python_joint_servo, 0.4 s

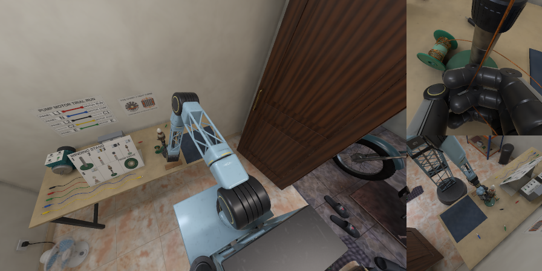R joints -1 78 19 106 14 -53 59, 768 190 26, 74 8 -67, 20 -98 10, 0, tips 0 9 157, 30 -25 124, 0 -18 118, -30 -25 119. Torso joints 749. Base. Camera 9 171 1092, 57 -26 -78, -42 -91 0
arm.servo_j([-0.011, 1.362, 0.328, 1.844, 0.236, -0.928, 1.035])
arm.gripper.move(0.000)
arm.move_thumb(0.000, 0.009, 0.157)
arm.move_index(0.030, -0.025, 0.124)
arm.move_middle(0.000, -0.018, 0.118)
arm.move_ring(-0.030, -0.025, 0.119)
torso.move(0.749)
base.move(0.000, 0.000, 0.000)

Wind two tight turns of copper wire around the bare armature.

arm.servo_j([-0.011, 1.365, 0.328, 1.838, 0.235, -0.927, 1.035])
arm.move_thumb(0.000, 0.018, 0.149)
arm.move_index(0.030, -0.025, 0.123)
arm.move_middle(0.000, -0.023, 0.117)
